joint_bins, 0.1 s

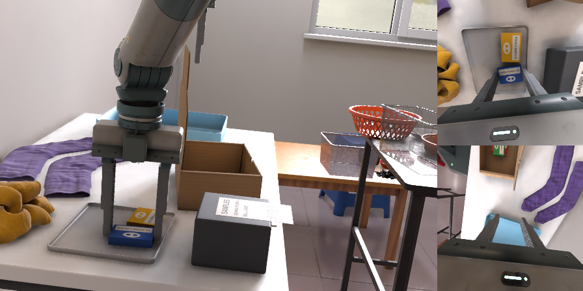R joints 98 47 -116 94 -86 69 -55, 635 -334 244, 0 0 -100, 98 17 0, 60. L joints 79 24 -124 80 85 -50 -25, 623 176 22, 0 0 -100, -100 -8 0, 67. Torso joints 880. Camera 463 955 374, 5 -97 -25, -99 -8 9

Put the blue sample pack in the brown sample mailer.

128 128 128 128 128 128 128 119 133 130 129 134 129 125 130 130 128
